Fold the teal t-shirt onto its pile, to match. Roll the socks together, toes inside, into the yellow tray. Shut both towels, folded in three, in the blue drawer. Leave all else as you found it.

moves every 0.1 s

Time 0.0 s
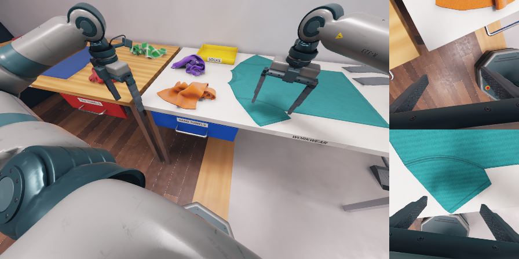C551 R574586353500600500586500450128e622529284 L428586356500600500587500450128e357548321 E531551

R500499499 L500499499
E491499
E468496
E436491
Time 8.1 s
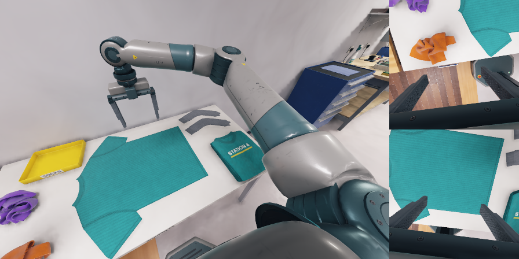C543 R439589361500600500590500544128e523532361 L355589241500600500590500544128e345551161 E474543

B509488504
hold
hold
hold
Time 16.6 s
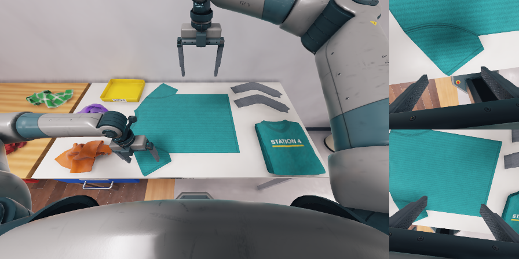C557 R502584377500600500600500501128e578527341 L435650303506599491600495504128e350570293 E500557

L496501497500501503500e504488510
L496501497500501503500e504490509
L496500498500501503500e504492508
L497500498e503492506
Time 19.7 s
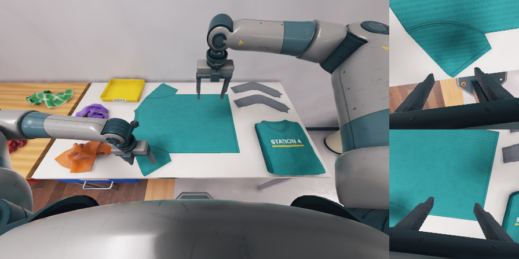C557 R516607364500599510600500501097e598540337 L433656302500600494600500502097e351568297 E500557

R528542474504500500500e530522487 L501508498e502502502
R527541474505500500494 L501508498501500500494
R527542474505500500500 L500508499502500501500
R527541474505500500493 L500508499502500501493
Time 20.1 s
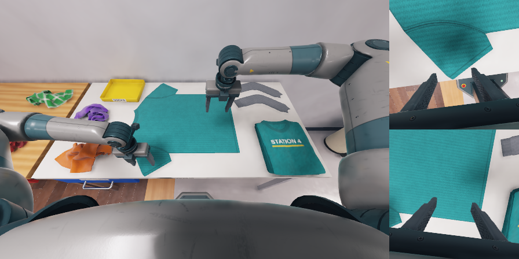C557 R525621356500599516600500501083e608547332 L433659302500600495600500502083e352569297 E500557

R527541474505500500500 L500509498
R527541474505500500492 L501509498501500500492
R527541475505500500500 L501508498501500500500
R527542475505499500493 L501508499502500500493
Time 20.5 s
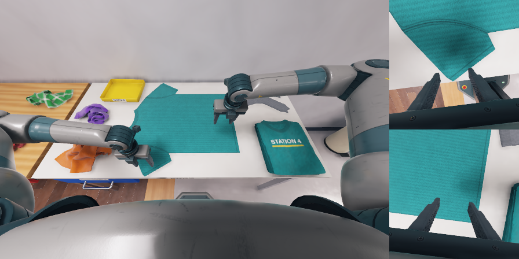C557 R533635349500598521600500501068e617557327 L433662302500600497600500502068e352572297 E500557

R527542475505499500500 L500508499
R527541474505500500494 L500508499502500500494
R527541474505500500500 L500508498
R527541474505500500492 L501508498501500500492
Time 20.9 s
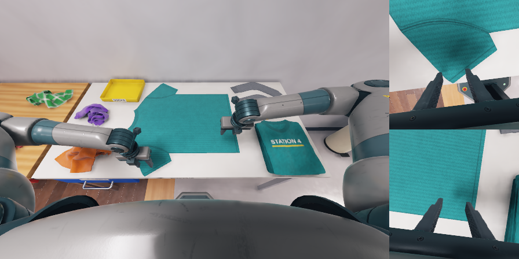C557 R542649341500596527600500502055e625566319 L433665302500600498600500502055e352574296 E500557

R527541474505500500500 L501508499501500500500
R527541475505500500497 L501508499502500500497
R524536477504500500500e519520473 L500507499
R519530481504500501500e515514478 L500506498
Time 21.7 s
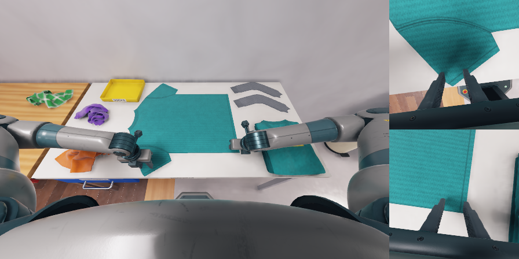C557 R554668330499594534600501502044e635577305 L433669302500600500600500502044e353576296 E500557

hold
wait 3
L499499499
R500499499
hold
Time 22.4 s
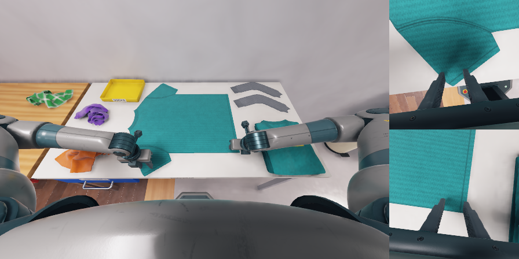C557 R554668330499594534600501502044e635578305 L433669302500600500600500502044e353576296 E500557

hold
R500502499 L500503499
R500505499 L500506499
R500510499500499499500 L500511498
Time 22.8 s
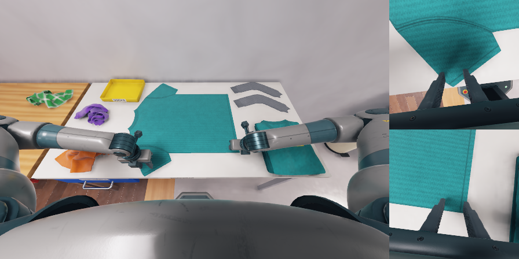C557 R554669330499594534600500502044e635578305 L433670302500600500600500502044e353576296 E500557

R500513499 L500513498
R500513499 L500513498
R500510499 L500510499
R500506500 L500506499
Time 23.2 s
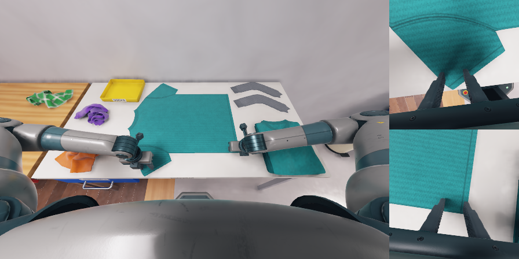C557 R554672330500594534600500502044e634580305 L433674301500600500600500502044e353579295 E500557

L500503499
hold
hold
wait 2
R500501499 L500500499
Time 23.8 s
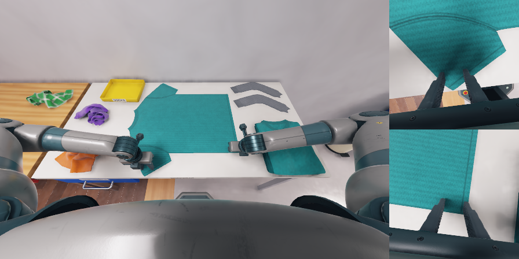C557 R554673330499594534600500503044e634581305 L433675301500600500600500502044e353579295 E500557

R500502499 L500502499
R500503499 L500503499
R501503499 L500503499
R501503499 L500503500
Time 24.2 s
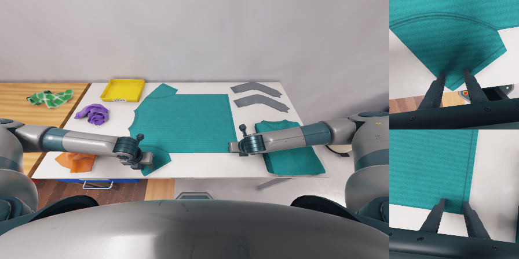C557 R554675330499594534600500503044e634581305 L433676301500600500600500502044e353580295 E500557

R501503499 L500503500
R500503499 L500503499
R500503499
L500502500
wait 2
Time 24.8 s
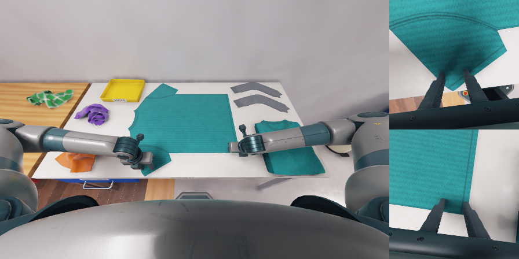C557 R554675331500594534600500503044e633582305 L433676302500600500600500502044e353580295 E500557

R500502499500500500492 L500502499500500500492
R499502499
R498502499500500500492 L500502499500500500496
R498502499
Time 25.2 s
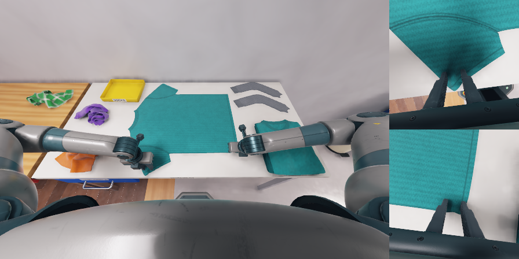C557 R554675331500594535600499503031e633582305 L433676302500600500600500502032e353580295 E500557

R498502499500500500496 L500501499500500500493
R497501499
R497501499499500500493 L501502499500500500495
R496502499
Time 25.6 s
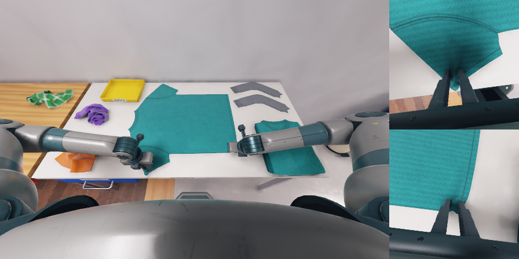C557 R553675331500594535600499503020e632582306 L433676302500600500600500502021e353580295 E500557

R496502499500500501495 L501502499500500500494
hold
R497502499500500500495 L500502499500500501495
R496502499
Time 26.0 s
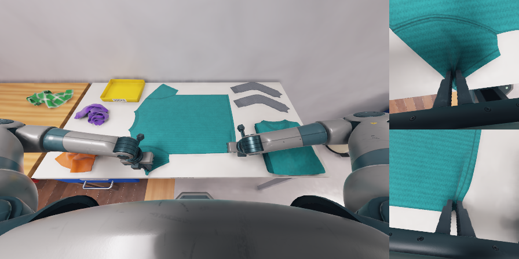C557 R552675331500594535600499503011e632583306 L433676302500600500600500502010e354580295 E500557

R496502499500500500496 L500502499500500500497
R496502499 L501502499
R497502499500500501495 L500502499500500500495
R497502499 L501502499
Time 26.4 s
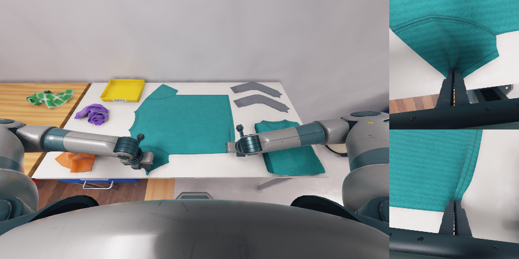C557 R551675331500594535600499503004e631583307 L434676302500600500600500502003e354580295 E500557

R497502499
hold
hold
hold
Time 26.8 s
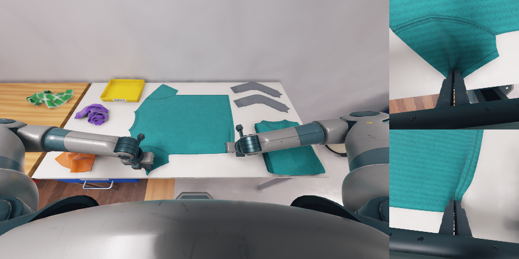C557 R550675331499594535600500503003e631583307 L434676302500600500600500502003e354581296 E500557

hold
R500499500498500500500 L500495502
R500496502497500500500 L500488505
R500491504496501500500 L500478511499500500500
R499486507495501500500 L500469514
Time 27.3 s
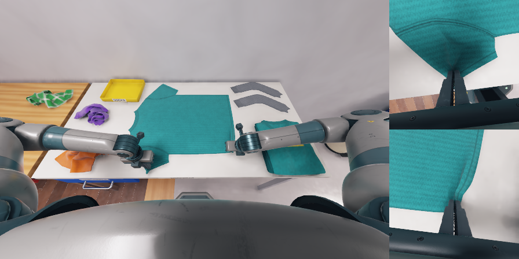C557 R550674331499595532600500502003e630582308 L434673303500600500600500502003e354579296 E500557

R500483508494501500500 L500465518
R500482509493500500500 L500464520499500500500
R500483509493500500500 L500465522
R500484510494500500500 L500466523e502475511
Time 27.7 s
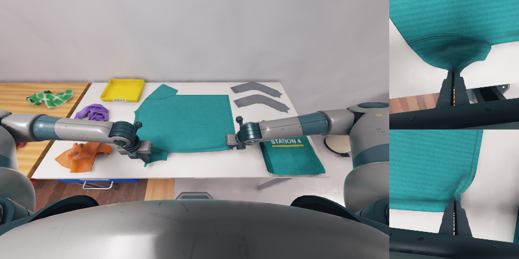C557 R550669334500597525600500502003e630576311 L434661310500600499600500502003e353571298 E500557

R500484511494500500500 L500468525499500500500
R500484512494500500500 L500468527
R500485513494500500500 L500469529
R500486513494500500500 L500470530499500500500
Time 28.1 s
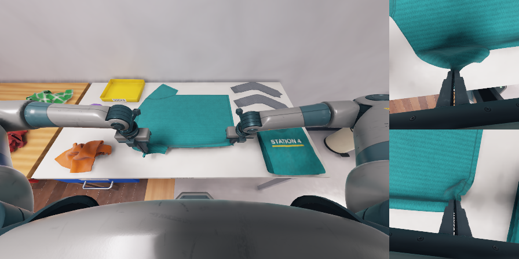C557 R550664338500598518600500502003e630571313 L433651318500600498600500502003e353564301 E500557

R500487514494500500500 L500473531
R500488514494500499500 L500476533
R500489515494500499500 L500478534
R500490516493500500500 L500481535
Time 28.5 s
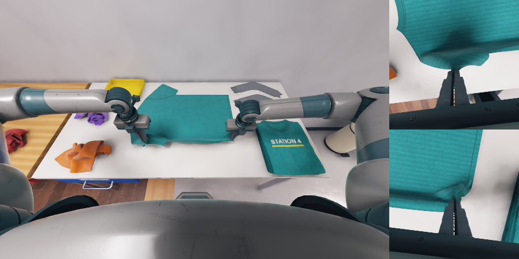C557 R550660343500599511600500502003e628567316 L433643329500600497600500502003e354559304 E500557

R500490517494500500500 L500482537500500500500
R500491517494500500500 L500484538e512487515
R500493517494500500500 L500487540500500500500e512489515
R500495517494500500500 L500490540500500500500
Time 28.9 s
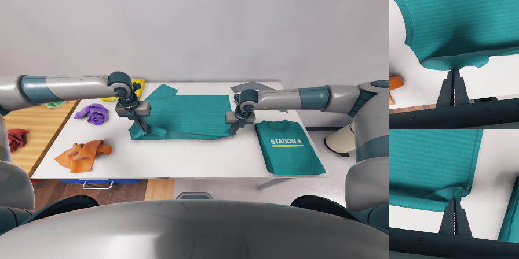C557 R550657349500600504600500502003e626564318 L433638342500600496600500502003e358555308 E500557

R500496518494500500500 L500494540
R500498518494500500500 L499498540499500500500
R500499518493500500500 L500501540
R500500518493500500500 L500504541
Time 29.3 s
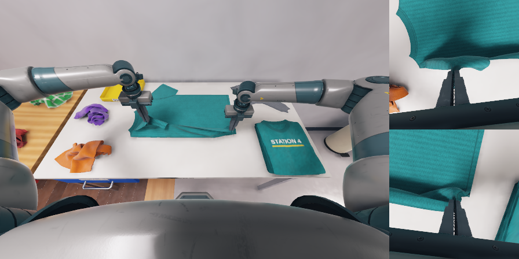C557 R550657355500600496600500502003e623563321 L433637355500600495600500502003e362554313 E500557

R500501518494500499500 L500507540
R500502517494500499500 L499509540
R500502516494500499500 L499511538500500500500
R500503516494500500500 L500513537e524505519
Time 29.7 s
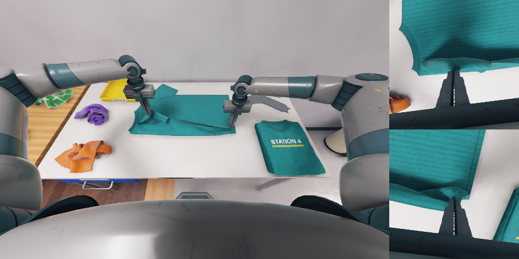C557 R550657361501599489600499502003e618563325 L433640368500600494600500502003e368556318 E500557

R500505516494500500500e481503512 L500517536
R501508515494500500500 L500520535500500501500
R501509514494500500500 L499524533
R501511513494500500500 L499526531
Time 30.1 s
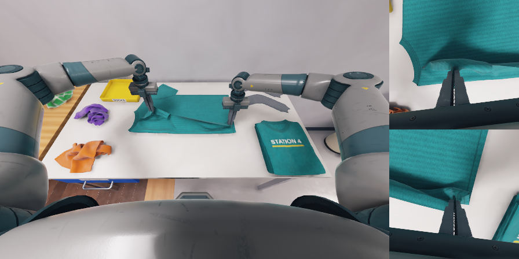C557 R550660366501598481600500502003e612565328 L432646380500600493600500502003e376559324 E500557

R500511513494500500500 L500528529500500500500
R500511512494500500500 L500528527
R500512511494500499500 L500530525
R500513510494500499500 L499531524
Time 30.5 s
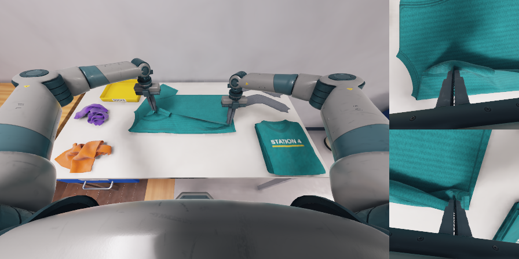C557 R550664370500597474600500501003e606568331 L432656390500600492600500502003e384565328 E500557

R500514509494500500500 L500534522500500500500
R500514509494500500500 L500534520
R500512507495500500500 L500530516
R500510505 L500524512
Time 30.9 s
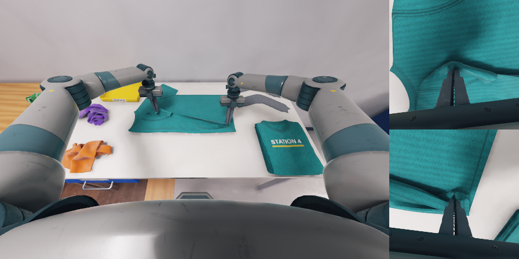C557 R550668373500595468600500501003e598572333 L432666396501600491600500502003e394572331 E500557

R500506502498499499500 L500514506
L500506502
hold
R501499499500500500500
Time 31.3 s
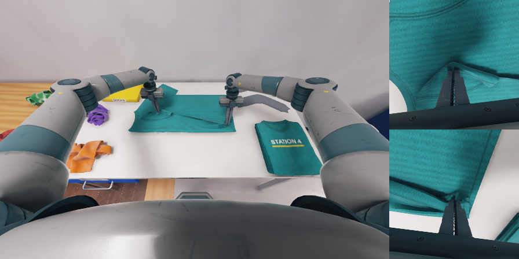C557 R549670374501594465600499502003e596574334 L432671399500600492600500502003e397575331 E500557

hold
hold
hold
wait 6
Re497502502 Le506500503
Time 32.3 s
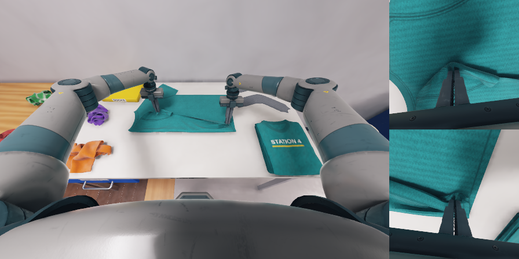C557 R550670374501594465600500502003e596574334 L432671399500600492600500502003e397575331 E500557

Re498504502 L500498499e505503504
R500498499e500506502 Le502506503
Re501509502 Le500510502
Re502510502 Le499510502
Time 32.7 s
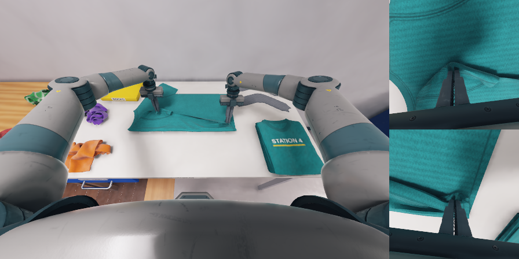C557 R550668374501594465600500502003e597573334 L432669399500600492600500503003e396573332 E500557

Re502511502 Le499511502
Re502511502 Le499511503
Re502512502 Le499511503
Re502512502 Le499513502
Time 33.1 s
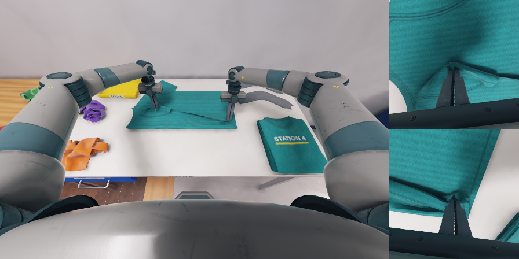C557 R549660374501594466600500502003e599568334 L432661399500600492600500503003e393568332 E500557

Re501512502 Le499512503
R500499499e501513502 Le500513502
R500500499e500512502 L500499499e501512503
hold
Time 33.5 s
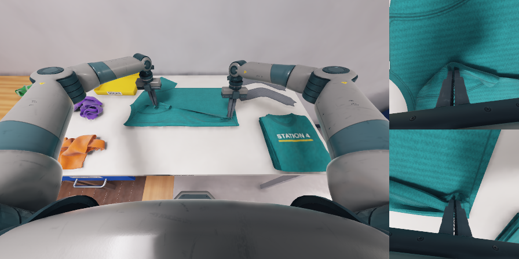C557 R550653374501594465600500502003e601564334 L432653399500600492600500503003e392564332 E500557

Re498505502 Le504507502
hold
R500500498
hold
hold
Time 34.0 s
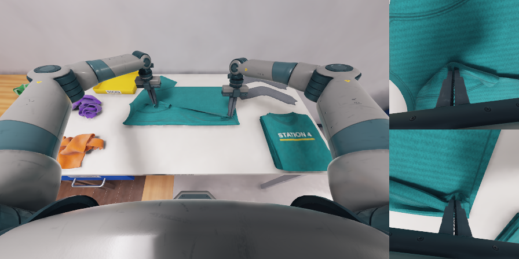C557 R549651374501594465600500502003e601563334 L432651399500600492600500503003e391563332 E500557

hold
R501500497 L500499497 B502500500
R501500494 L500499494 B504500500
R501500491 L501500491 B507500501
R502500488 L501500489499501500500 B509500501
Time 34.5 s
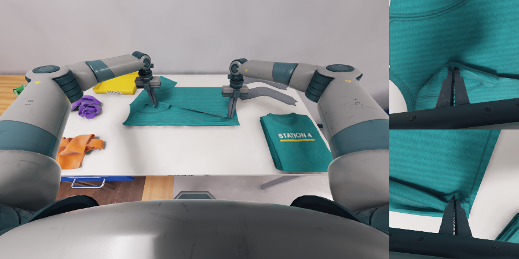C557 R550651373501594465600500502003e602563334 L432651398500600492600500502003e390563332 E500557

R502499485 L501500486 B511500501
R503499482 L502499483 B513500501
R502499479500501500500 L503499481 B514500502
R502499478 L503499480 B515500502
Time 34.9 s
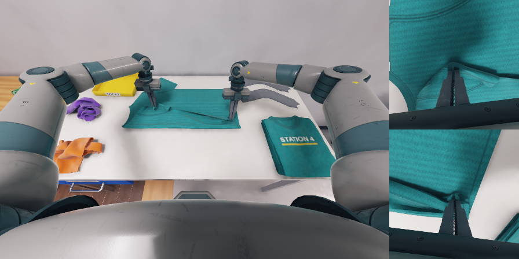C557 R550651368501594466600500502003e606562332 L433652393500600491600500502003e387563330 E500557

R503499478 L502499479 B515500502
R502499478 L503499480 B514500501
R502499479 L502499481500501500500e492498496 B513500501
R502499480 L502499482e493496497 B513501501
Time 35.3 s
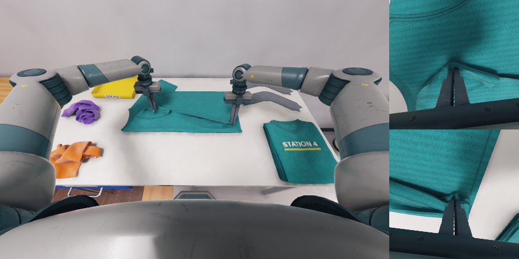C557 R551651361501594466600500501003e611562329 L434652387500600491600500502003e383563327 E500557

R502499482 L502498484e494498497 B511501502
R502499486 L501499487 B508500501
R501499489 L501499489 B506500501
R501499491
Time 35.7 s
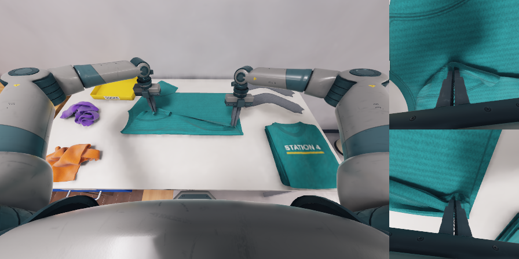C557 R552650356501594466600500501003e614562327 L434651382500600491600500501003e380562326 E500557

L501499495 B501500500
hold
hold
hold
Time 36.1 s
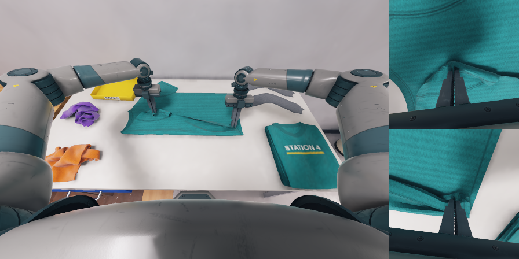C557 R552650356500594465600500501003e615562327 L434651382500600491600500501003e379562326 E500557

hold
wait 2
R500496498501500500500 L500492495
R500493496503500500500 L500485491
R501489494505500500500 L500475484
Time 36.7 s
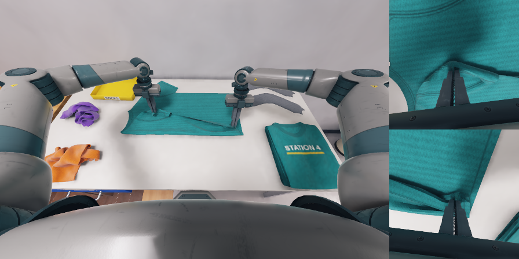C557 R552650355500594466600500501003e615562326 L435649381500600491600500501003e379561325 E500557

R501486491506500500500 L500468478
R501484490507500500500 L500464474
R501483489507500500500 L500463473
R501484489507500500500 L500464471
